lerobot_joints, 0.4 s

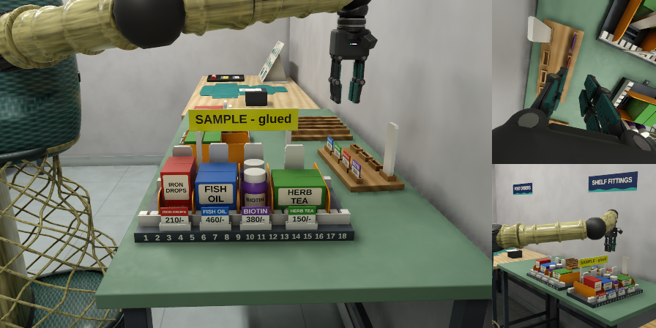R joints 104 63 82 80 -84 -96 -56, 797 -559 211, -1 1 -100, -96 28 1, 32. Torso joints 608. Base. Camera 222 -1395 384, 33 88 -33, 93 -36 -1
{"j1.pos": 104.1, "j2.pos": 62.9, "j3.pos": 81.7, "j4.pos": 80.5, "j5.pos": -83.6, "j6.pos": -95.6, "j7.pos": -56.0, "grip.pos": 29, "t1.pos": 607.8, "forward.pos": 0.0, "left.pos": 0.0, "turn_left.pos": 0.0}

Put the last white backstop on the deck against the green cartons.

{"j1.pos": 102.3, "j2.pos": 56.2, "j3.pos": 81.3, "j4.pos": 60.7, "j5.pos": -84.8, "j6.pos": -94.6, "j7.pos": -70.2, "grip.pos": 29, "t1.pos": 607.7, "forward.pos": 0.0, "left.pos": 0.0, "turn_left.pos": 0.0}
